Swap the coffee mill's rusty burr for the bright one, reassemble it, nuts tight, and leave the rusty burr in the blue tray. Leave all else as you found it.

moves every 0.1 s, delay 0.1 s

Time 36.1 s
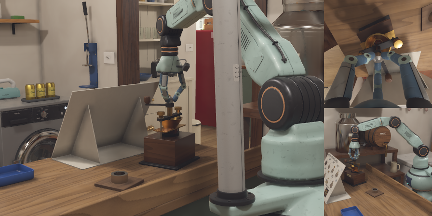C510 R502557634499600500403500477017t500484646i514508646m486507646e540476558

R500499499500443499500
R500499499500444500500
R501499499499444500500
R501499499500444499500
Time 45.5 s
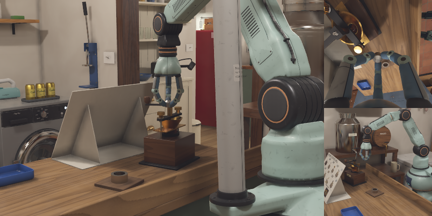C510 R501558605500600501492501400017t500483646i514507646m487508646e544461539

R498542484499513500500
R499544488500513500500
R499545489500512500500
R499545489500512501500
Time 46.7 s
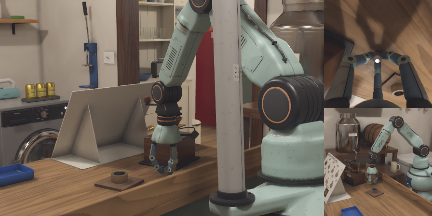C510 R500609592500600499448499414017t500482646i514508646m487507646e531475551

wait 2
R500501500t500508497i490494495m510494495
Rt500503499i497498499m503498499
Rt500499500i501500500m499500500
Rt500497500i503502500m497501500
Rt500495500i504502500m496502500
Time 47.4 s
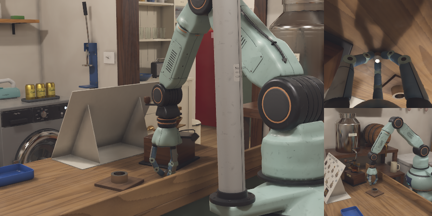C510 R500611592499600500448499414019t500481646i515508646m485508646e530477552

R500500500t500490500i509506500m490506500
Ri507505500
Rt500496500m494504500
hold
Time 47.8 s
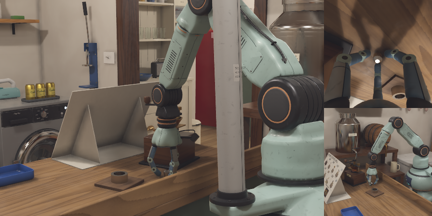C510 R500611592499600500448499414039t500471646i523513646m477513646e530477552

hold
R500490500500501500500t500497500i504502500m497503500
R500477501500504500500
R501465504500520500500
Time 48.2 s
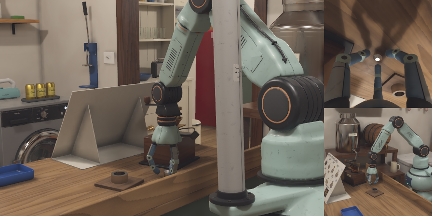C510 R500608592499600500447499415044t500470646i525515646m474515646e531476552

R501456508500537500500
R501450511500548500500
R501448512500553500500
R501448512500555500500
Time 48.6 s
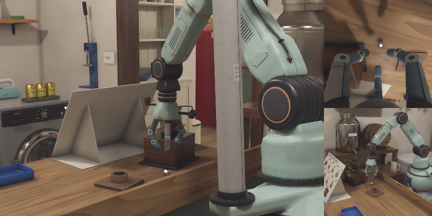C510 R500588595499600500409499458047t500468646i527516646m473516646e537467544

R501447511499556500500
R501448511499556500500
R501449513499556500500
R502453516500556500500
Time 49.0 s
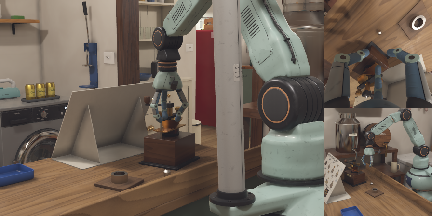C510 R500565600500600500408499540048t500468646i528516646m473516646e543460538

R502458521500556500500
R502468528500556500500
R502478536500555500500
R503489545500555501500
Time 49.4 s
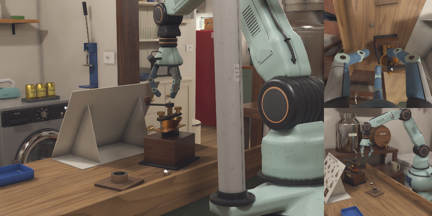C510 R501548611500600500469500595048t500468646i528516646m473516646e545460538

R503497548500554501500
R503501545500547500500
R503503537500537500500
R501508522501523500500
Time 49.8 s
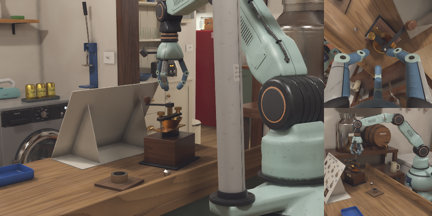C510 R502546630500600499542501591048t500468646i528516646m473516646e542470552

R501513510501511500500
R500509503501504500500
R500504501
hold
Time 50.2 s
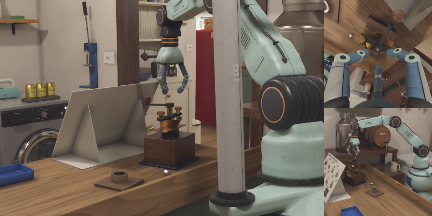C510 R503549634500600500556500583048t500468646i528516646m473516646e541475557

hold
R500507500
R500514500
R500521500
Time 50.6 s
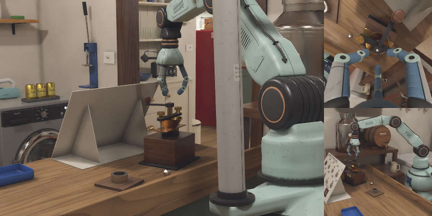C510 R503552635500600500556500583048t500468646i528516646m473516646e541476557

R500524500
R500520500
R500514500
R499507500
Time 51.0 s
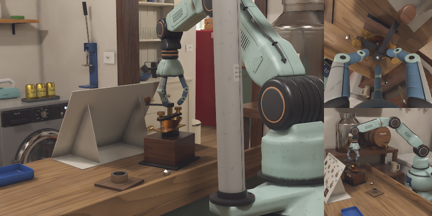C510 R503561635500600500556500583048t500468646i528516646m473516646e540477559

hold
R500500500
hold
Rt500505500i496497500m504497500
Rt500511500i490494500m509494500
Rt500511500m509494500
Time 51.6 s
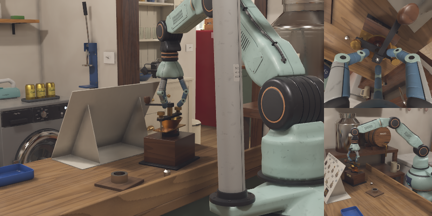C510 R503562635500600500556500583046t500470646i527515646m473516646e540478559

Rt500511500i490494500m510494500
Rt500502499i497498499m503498499
Rt500505497i491495496m508496496
Rt500511494i485491491m514493492
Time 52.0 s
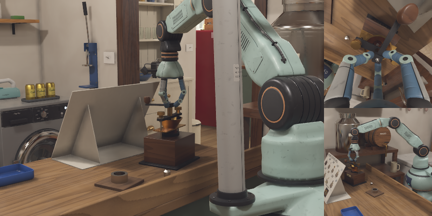C510 R503562635500600500556500583024t500481647i518511647m483510647e540478559

Rt500513494i483490490m516491491
Ri483490490
R500494500
R500490500t500508496i487492493m511495494
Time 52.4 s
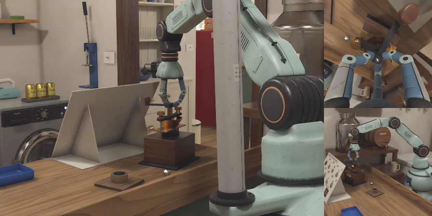C510 R503562635500600500556500583021t500482645i517510646m484509645e540478559

R500488499
R501488500m510495495
R501488500
R500490500
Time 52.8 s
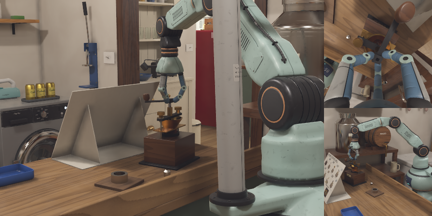C510 R503557635500600500556500583021t500482645i518509646m485509645e540477558

Rt500510496i485492493m511494495
R500498500t500511495i483491491m513493494
Rt500513494i481490489m515492492
Rt500514493i480489488m516491491
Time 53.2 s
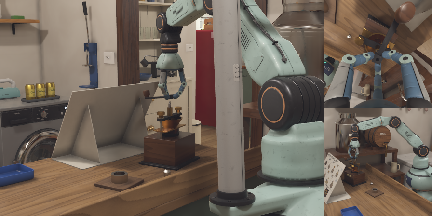C510 R503555635500600500556500583021t500482645i518509646m485509645e540476558

hold
R498496498t500513493
R496493494
R492494487
